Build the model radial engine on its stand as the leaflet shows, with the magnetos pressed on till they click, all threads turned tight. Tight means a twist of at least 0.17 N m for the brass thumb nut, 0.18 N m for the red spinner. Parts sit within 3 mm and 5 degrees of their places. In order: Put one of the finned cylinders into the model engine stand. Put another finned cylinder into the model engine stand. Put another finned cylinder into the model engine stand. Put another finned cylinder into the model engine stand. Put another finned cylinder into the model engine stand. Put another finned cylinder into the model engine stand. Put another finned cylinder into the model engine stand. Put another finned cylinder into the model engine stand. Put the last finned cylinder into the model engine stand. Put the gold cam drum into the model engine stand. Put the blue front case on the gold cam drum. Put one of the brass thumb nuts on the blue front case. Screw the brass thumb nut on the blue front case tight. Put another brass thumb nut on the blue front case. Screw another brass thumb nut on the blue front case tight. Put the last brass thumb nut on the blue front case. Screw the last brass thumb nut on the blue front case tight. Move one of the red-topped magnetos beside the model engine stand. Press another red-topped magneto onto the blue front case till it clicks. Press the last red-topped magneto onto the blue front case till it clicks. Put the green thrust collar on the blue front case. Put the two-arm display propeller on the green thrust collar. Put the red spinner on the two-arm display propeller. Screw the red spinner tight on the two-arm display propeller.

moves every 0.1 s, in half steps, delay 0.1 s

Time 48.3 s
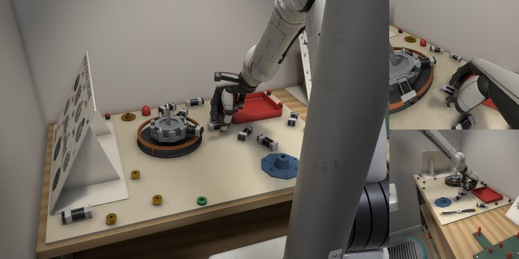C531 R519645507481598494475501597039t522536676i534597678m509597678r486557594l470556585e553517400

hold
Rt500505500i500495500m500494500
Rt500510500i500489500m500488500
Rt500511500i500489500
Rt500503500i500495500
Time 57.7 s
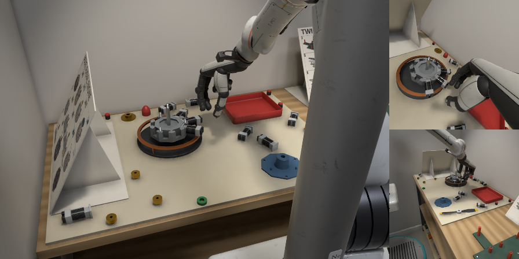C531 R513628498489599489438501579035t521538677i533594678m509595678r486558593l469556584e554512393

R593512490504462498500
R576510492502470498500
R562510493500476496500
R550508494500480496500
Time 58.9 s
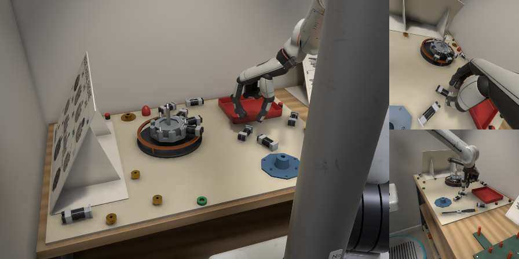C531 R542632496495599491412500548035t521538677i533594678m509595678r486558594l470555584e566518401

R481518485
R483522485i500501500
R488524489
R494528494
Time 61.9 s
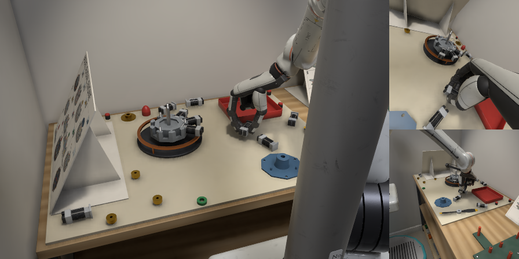C531 R537641493495599491412500548019t521545676i534586678m509585678r486559581l469559573e564519402

Rt501515496r499502499
R496488496500496498500t501517495i499491497
R486472493500492498500t501519495m500492497
R470462489498484498500
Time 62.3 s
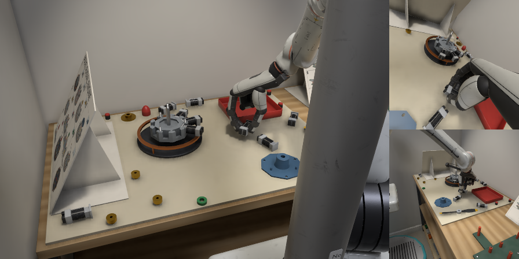C531 R536639492496599490411501547019t521545676i534586678m509585678r485561580l469560572e564518402

R457462482496472496500
R443468477496464492500t501518495
R431470471494458492500t501517495m499493497
R425470468494454492500t501516495
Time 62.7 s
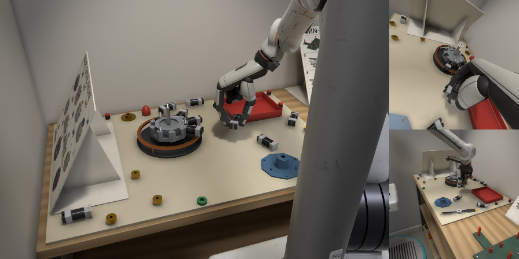C531 R526632488502599488403505526019t521545677i534586678m509585678r485561580l469560572e560517401

R425472468496452492500t501515496i499492498
R423472466496452490500
R421472466496452490500
R423472466498454490500
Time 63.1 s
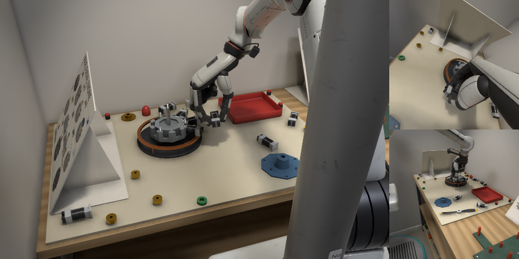C531 R510625481514598489401513489019t521545677i534586678m508585678r485561580l469560572e551519402

R431474469498456492500t501514496m500494498
R435476469498460492500i498493498
R443482473500466494500t500513497
R453492478500470496500
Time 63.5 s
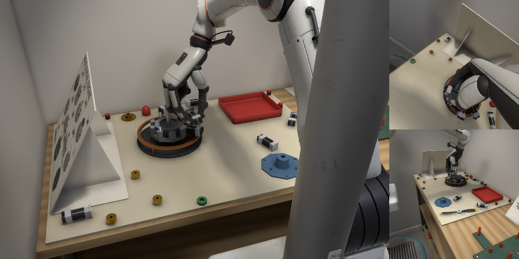C531 R496620475523597496411520459019t521545677i534586678m509585678r485561580l469560572e542521403

R463506482500476496500t500512497i499493498m500495498
R477518487500484496500
R492522494t501511497
R500516498i499494498
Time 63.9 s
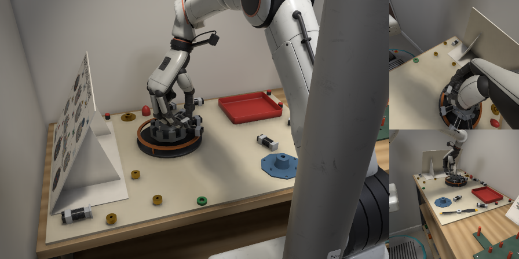C531 R489622472527596500420523445020t521545677i534586678m509585678r485561580l469560572e536523404

R502506498t501510497m500496498
R502500498500500502500
Rt501511497
Rt501513496i499494498m499495498
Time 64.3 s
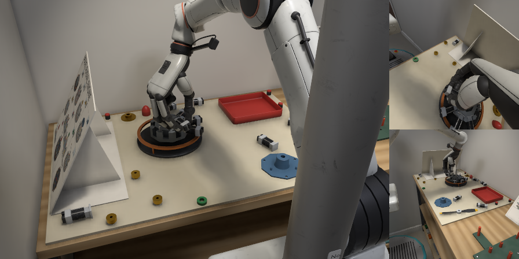C531 R489624472526596500419522445020t521544677i533585678m509585678r485561580l469560572e535524404

R502502500t501516496i499492498m499494498
R502510500m500493497
R502516500t501517495i499491497m500492497
R500514500498500498500t501516495
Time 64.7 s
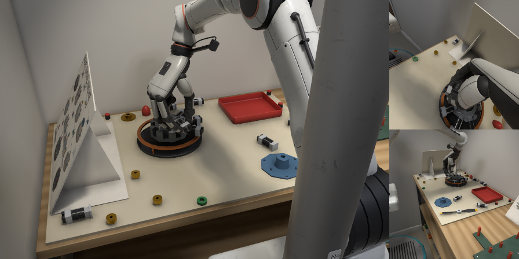C531 R489626472526596500419522445019t521545677i534586678m509585678r485561580l469560572e535525405

R500510500496500498500t501515496i499492497m499493497
R500508500t501514496
R502506500
R500502502
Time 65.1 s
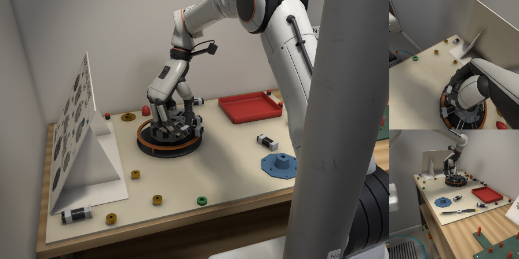C531 R488628473527596498420522445019t521545677i534585678m509585678r485561580l469560572e534527407

R498500502t501515496
R498498500
R496498500
R494498498
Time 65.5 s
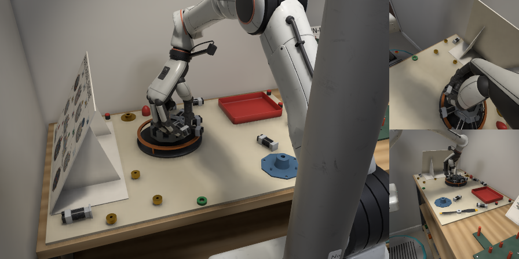C531 R488629473527596498420522445019t521544677i534585678m509585678r485561580l469560572e534527407

R494498496
R496496496498498504500
R500496500496498508500
R504500502493498514500
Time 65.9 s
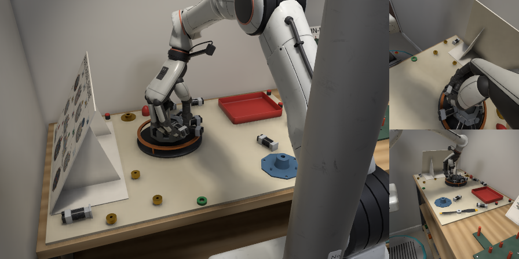C531 R487629472526597497420520444019t522544677i534585678m509584678r485561580l469560572e533528407

R506500502491496516500
R508502504491496516500
R506502502493500512500
R504502500498504506500
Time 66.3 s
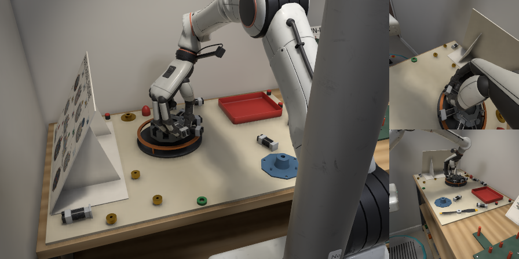C531 R488629473516598491419508441019t522544677i534585678m509584677r485561580l469560572e536530410

R504502498500506502500
R504502498502506502500
R504502498502506502500t500516496i498492498
hold
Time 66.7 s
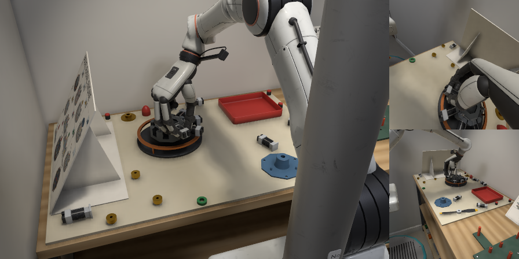C531 R488630473514599491417506445019t521544677i534585678m509584678r485561580l469560572e537529410

R502502500
R502504500500500502500
R502508500498498506500t500514496m500495498
R504510500498496508500t500513497i499493498
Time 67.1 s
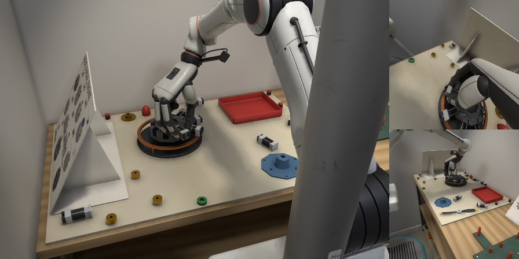C531 R488631472512599490416505445019t521545677i534585678m509585678r485561580l469560572e537529410

R504508502498498506500t500512497m500496499
hold
Rt499511497
Ri498494498
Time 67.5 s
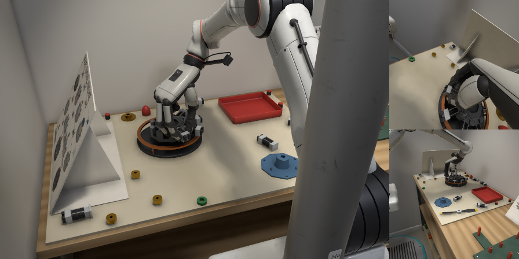C531 R488633473509599489417501444019t522544677i534585678m509585678r485561580l469560572e538530412

Rt499510497m500496499
R500502500500498502500i499494498m500497499
R502508500500498504500t499509497
R502512500500500504500t499511497
R502512498t499512497i499493498m500496499
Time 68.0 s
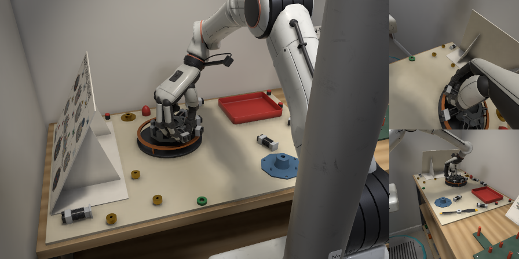C531 R488634473508599489418500443020t522544677i534586678m509585678r485561580l469560572e538531412

R500508498502500502500t499515496i498492497m500495498
R500504498i498491497
R502502498502500502500
hold
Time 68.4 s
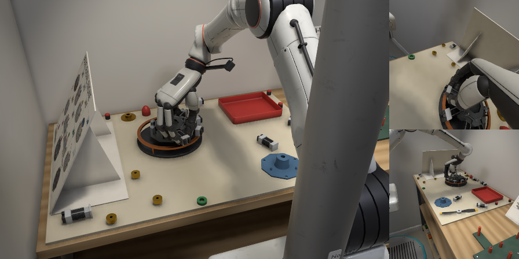C531 R488636473506599490417499444019t522545677i534585678m509585678r485561580l469560572e538531412

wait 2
Rt500508498i499496499m500497499
Rt499500500i500500501m500499500
Rt500499500i500501500m500501500
Rt500498500i500501500m500502500
Rt500498500i500502499m500503500
Rt500498500i500503500m500503500
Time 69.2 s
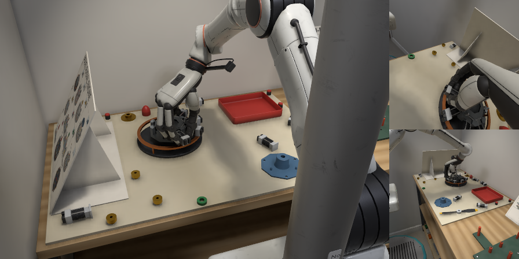C531 R488636473506599490417499444023t521542677i534587679m509586678r485561580l469560572e539530412

Rt500493500i500509500m500509500r500499502l501498504
Rt500494500m500509500r500497509l500498504
Rt500496500r500499507l501497508
Rr500499504l500499505
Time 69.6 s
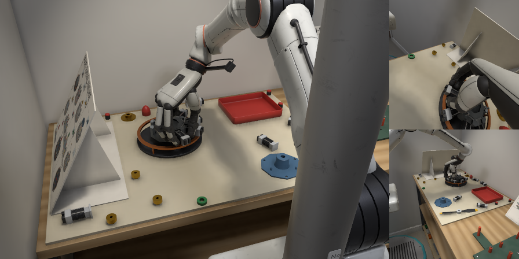C531 R488636473506599490417499444038t521536677i534595678m509596678r486558585l469558576e539531412

Rr500500503l501500505
Rr500500503l501500502
R502486498t500501500r500500503l501500502
R502464498r500500503l500500502
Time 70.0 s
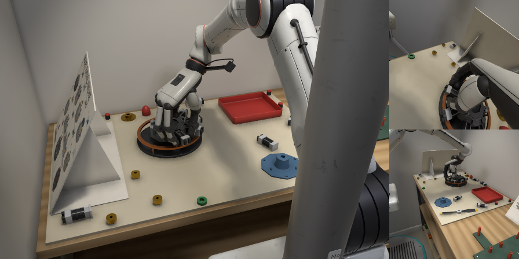C531 R488636473506599490417499444040t521536677i534596678m509597678r486559590l469557581e539531412

R518452507502504500500l500500502
R545454520504512502500r500499502
R577470532504522504500r500499502l501499501
R600488543506528504500l501499501
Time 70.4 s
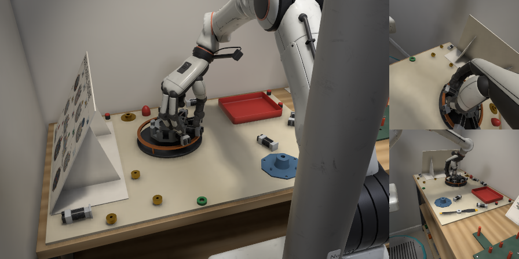C531 R494627476504600492414499449039t521536677i534596678m509597678r486558592l469556584e542527410

R610502547510532504500
R612506547510532502500
R614506549510532502500
R614506549510532500500
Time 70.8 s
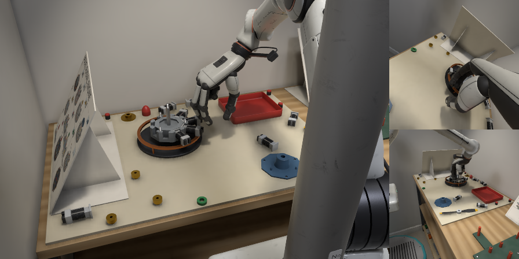C531 R518627487500600497404499471039t521536677i534596678m509597678r486557594l470555585e554523408

R610504547512532501500
R612504547512532501500
R608506547512530499500
R610506549512532497500
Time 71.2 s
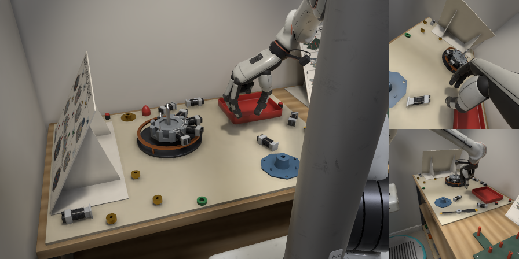C531 R542629498498600505400498495039t521536677i534596678m509597678r486557594l470555585e565523408

R606504547512532497500
R606504547512532497500
R596504543510528496500
R582504538510524496500
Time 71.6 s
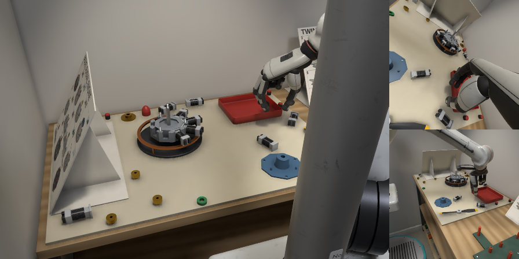C531 R566630510502599512402499520039t521536677i534596678m509597678r486557594l470555585e574525408

R571502533510522496500
R559502527508518496500
R545502520506514496500
R529500513504508496500
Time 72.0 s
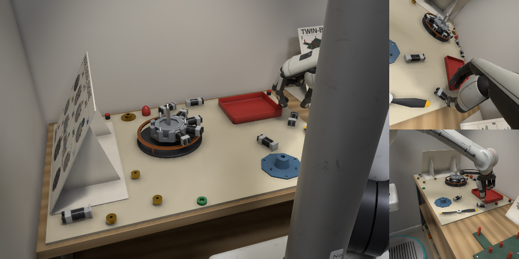C531 R581631517505599516406499535039t521536677i534596678m509597678r486557594l470555585e579527409

R516498507504506498500
R506498502
R500498500
hold
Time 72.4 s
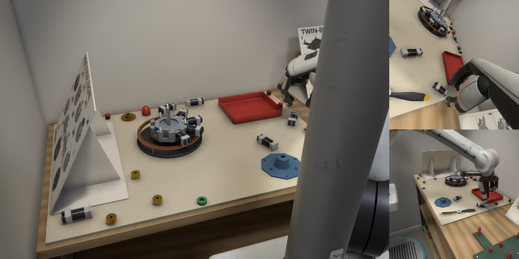C531 R585631519507598518408499538039t521536677i534596678m509597678r486557594l470555585e581528409

hold
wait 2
R496498498
hold
hold
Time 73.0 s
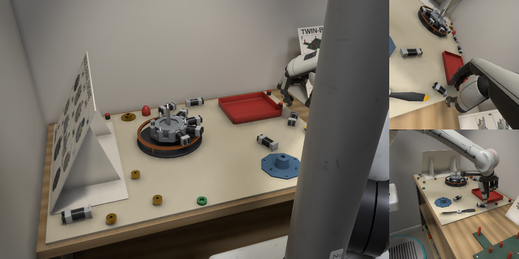C531 R584631519507598518407499538039t521536677i534596678m509597678r486557594l470555585e581528409

hold
R489508487
R479520479
R479532479
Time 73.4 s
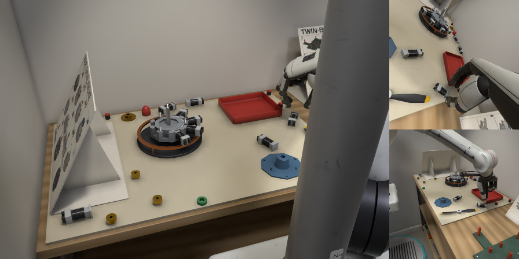C531 R583633517507598518407499538039t521537677i534596678m509597678r486557594l470555585e580527409

R485540485500498500500
R492540492
R498536496
R500524498
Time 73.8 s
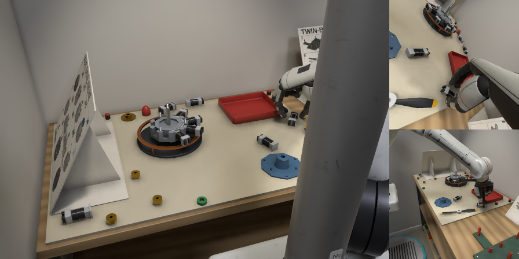C531 R580642515507598518407500537039t521536677i534596678m509597678r486557594l470555585e579528409

R500516498
hold
R500502498
hold
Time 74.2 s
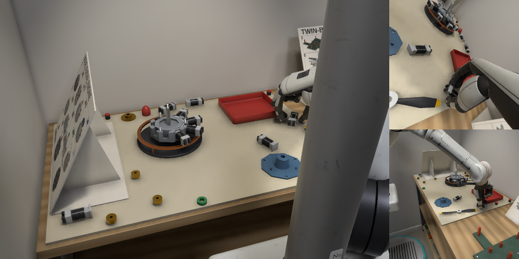C531 R580645515507598518407499537039t521536677i534596678m509597678r486557594l470555585e580529411

hold
Rt500506500i500493500m500494500
Rt500512500i500488500m500489500
Ri500493500m500489500
Rt500505500i500495500m500495500
Rt501503498i499495498m499499499
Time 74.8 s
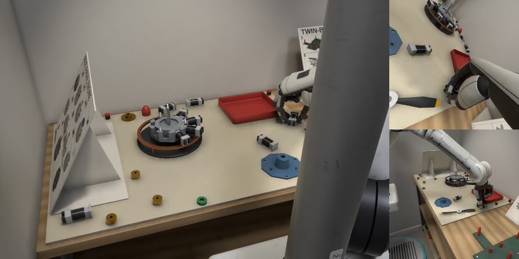C531 R580645515507598518407499537021t521545677i534588679m509587678r486557594l470555585e580529411

Rt501511496i498491497m499497497r500500497l501501497
R498496498t502517495i498490497m499494497r500500496l501501496
R498492498t502520494i498489497m500493497r500500496
R500488498t503525492i498486496m500491497r500500496l501501496
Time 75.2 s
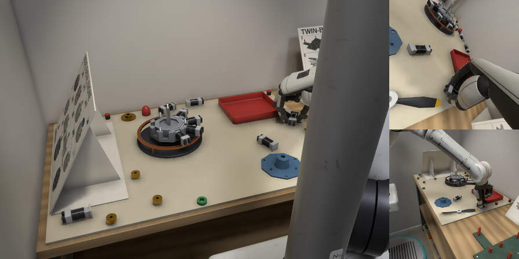C531 R580645515507598518407499537019t521546676i534586678m508586677r486557591l470556582e580529411

R500486498t503523492i498485495r500500496
R500484498r500501496l500501497
R500480496t502521493i498486495m499492497r500501496l500501497
R500482498t502519494i498487496r500501496l500501497
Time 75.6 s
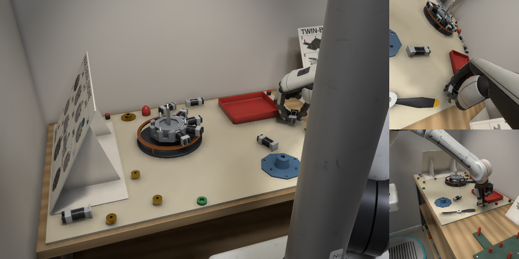C531 R580643515507598518407499537018t521547676i534586679m509586677r486558586l470557578e580528410

R498490498m500493497r500501496l500501497
Rt502518494i498488496r500501496l500501497
Rt502518495m500494498
Rt502517495r499502498
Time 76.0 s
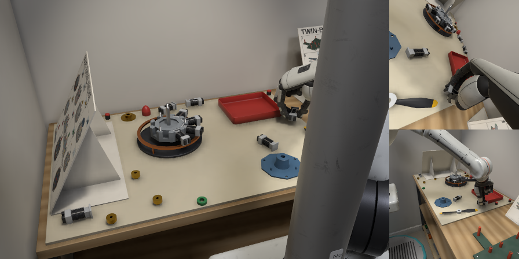C531 R580641515507598518407499537018t521547676i534586679m509586677r486559581l469559574e579528409

R490496494i498489496l500500499
R471492485498498498500r499502499
R449486476t503516496i498489497m499495498
R433484469498496496500
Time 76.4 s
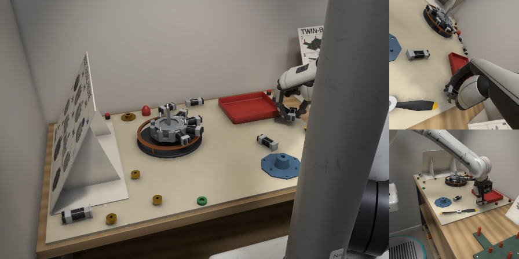C531 R577640514507598518407500537018t521546676i534586678m509586677r485560579l469559572e578526408

R420480464498494496500
R406478460496492496500m500495498
R396476453496492496500t502515495i498490496m500496498
R396474453496494496500t502513496
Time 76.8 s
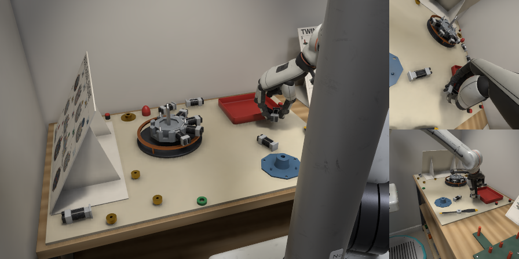C531 R560636506509598516406504533018t521546676i534586679m509586677r485561579l468559572e570519402

R394474453496492496500i498491497
R398476453496492498500t502515496i498490497
R396476453496492498500t502518495i498488497m500495498
R394474453496492496500i498488496m500494498
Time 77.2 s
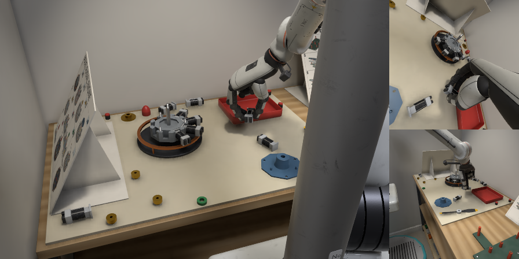C531 R537631496513598515404508527019t521546676i534586678m509586677r485561579l468559572e560512393

R396474453496492496500
R396474451498492498500
R398474451498494498500
R398476453496494498500t503516495m499495498
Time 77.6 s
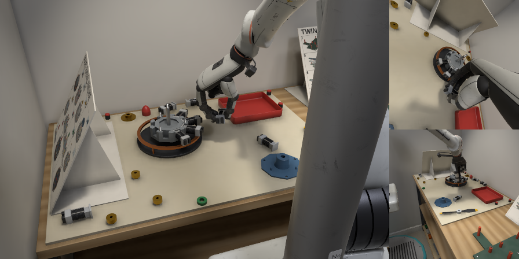C531 R514626486516598513403513522018t521546676i534586678m509585677r485561579l468559572e553509385

R396476455496492498500
R404476455498492498500
R410478458498494498500
R422484464498494498500
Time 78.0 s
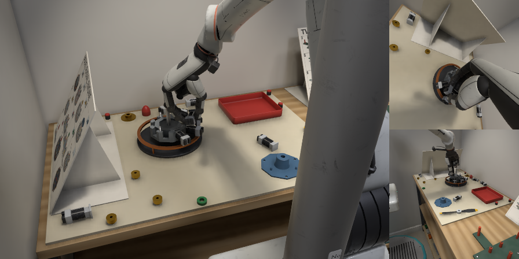C531 R492621476519597513403517516018t521546676i534586678m508585677r485561579l468559572e547507380

R435494471498494498500
R451506476498496500500
R469516483t502517495m500495498
R486520493
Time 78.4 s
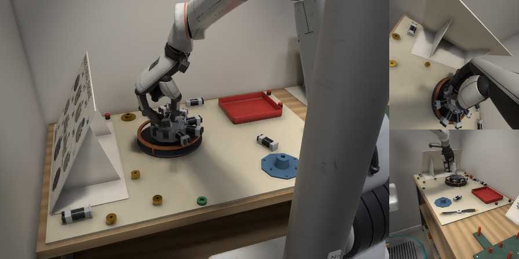C531 R477620469521597512403520512018t521546676i534586678m508585677r485561579l468559572e542508380

R500518498
hold
hold
hold
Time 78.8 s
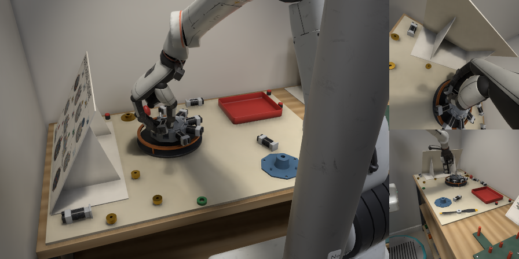C531 R475624468521597512403519512018t521546676i534586678m509585677r485561579l468559572e541509381

hold
hold
R504498500
hold
hold
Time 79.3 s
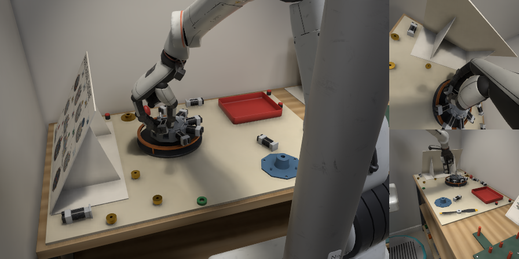C531 R475624468520597512403519512018t521546676i534586678m509585677r485561579l468559572e541509381

hold
R504506498
R504514498
R504516500498500500500
R502512500496500500500
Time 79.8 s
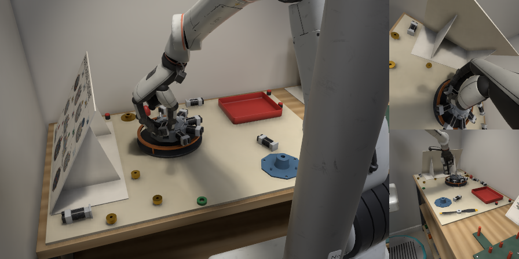C531 R476626468521597511403519512018t521546676i534586678m509585677r485561579l468559572e541509382

R502510500
R502508500
R502502502
R502500504
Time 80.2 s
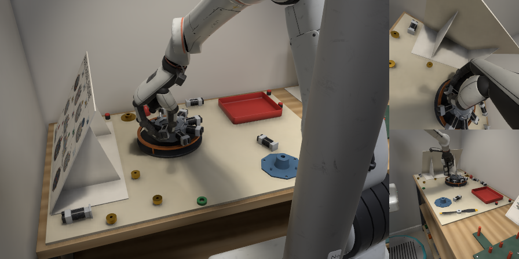C531 R476629469521597510403520512018t521546676i534586678m509585677r485561579l468559572e540510384

R500498502
R498498500
R496498502
R496498502500500502500
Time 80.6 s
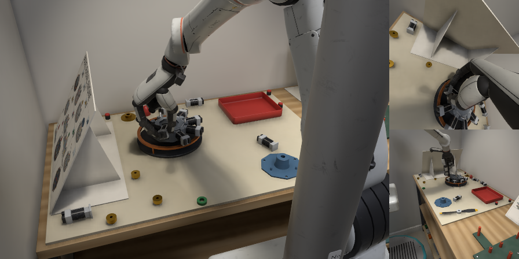C531 R475629469521597510403520512018t521546676i534586678m509585677r485561579l468559572e539510384

R496498500500498504500
R500498500500498506500
R504498498501498512500
R508498498503496516500
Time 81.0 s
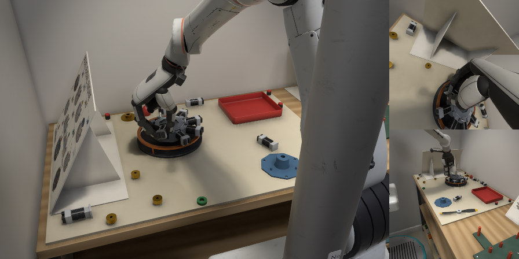C531 R474629469517598509402516511018t521546676i534586678m509585677r485561579l468559572e539511385

R510502496503496516500
R510504496503498516500
R506504498504502510500
R504502498502504504500
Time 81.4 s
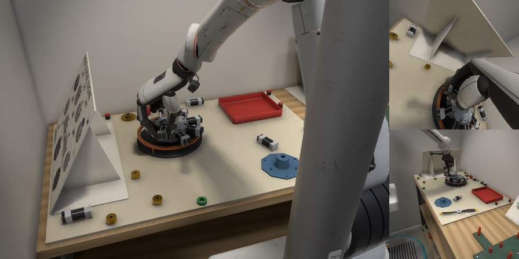C531 R475629469505599512401504509018t522546676i534586678m509585677r485561579l468559572e542509384

R502502496500506500500
R504502496500506500500
R504502496502504500500
R502502498
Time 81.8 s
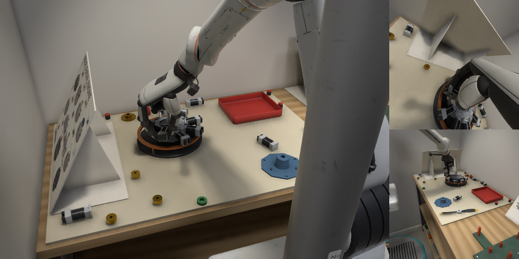C531 R475630469505599513401503513018t521546676i534586678m509585677r485561579l468559572e543509383

R502504498500500502500
R504506498500500504500
R506506498502498506500t504517495i497487496
R506506498504496508500
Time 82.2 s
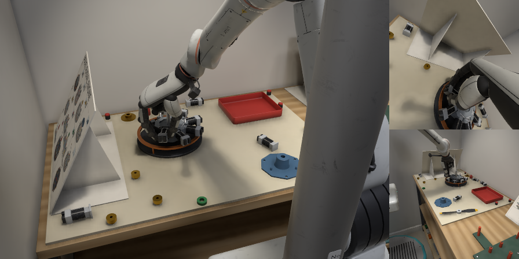C531 R475632469503599513401501514018t521546676i534586678m509586677r485561579l468559572e543509383

R504504498
hold
hold
R504506498500500502500
